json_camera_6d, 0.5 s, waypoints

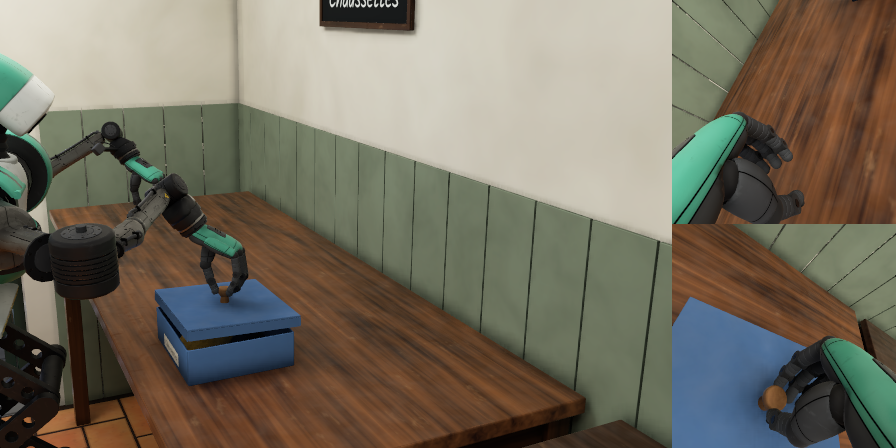R -220 125 1523, -1 97 24, 99 -2 16, 17, tips 15 29 124, 21 65 125, 4 57 125, -12 55 121, -28 57 109. L -500 -43 2060, -2 96 28, -96 -9 25, 33, tips 15 -23 124, 21 -71 126, 4 -70 125, -13 -71 122, -28 -73 109. Base. Camera 661, 1 -96 -27
{"right": {"position": [-0.220, 0.125, 1.523], "rotation": [-0.158, -0.239, 0.958, 0.987, -0.024, 0.157], "gripper": 0.017, "thumb": [0.015, 0.029, 0.124], "index": [0.021, 0.065, 0.125], "middle": [0.004, 0.057, 0.125], "ring": [-0.012, 0.055, 0.121], "little": [-0.028, 0.057, 0.109]}, "left": {"position": [-0.500, -0.043, 2.060], "rotation": [-0.268, 0.263, -0.927, -0.963, -0.089, 0.253], "gripper": 0.033, "thumb": [0.015, -0.023, 0.124], "index": [0.021, -0.071, 0.126], "middle": [0.004, -0.070, 0.125], "ring": [-0.013, -0.071, 0.122], "little": [-0.028, -0.073, 0.109]}, "base": [0.000, 0.000, 0.000]}

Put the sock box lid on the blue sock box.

{"right": {"position": [-0.224, 0.134, 1.517], "rotation": [-0.158, -0.239, 0.958, 0.987, -0.024, 0.157], "gripper": 0.002, "thumb": [0.016, 0.043, 0.120], "index": [0.020, 0.055, 0.123], "middle": [0.004, 0.053, 0.124], "ring": [-0.012, 0.055, 0.121], "little": [-0.028, 0.057, 0.109]}, "left": {"position": [-0.500, -0.043, 2.059], "rotation": [-0.268, 0.263, -0.927, -0.963, -0.089, 0.254], "gripper": 0.033, "thumb": [0.015, -0.023, 0.124], "index": [0.021, -0.071, 0.126], "middle": [0.004, -0.071, 0.125], "ring": [-0.013, -0.071, 0.122], "little": [-0.027, -0.073, 0.109]}, "base": [0.000, 0.000, 0.000]}
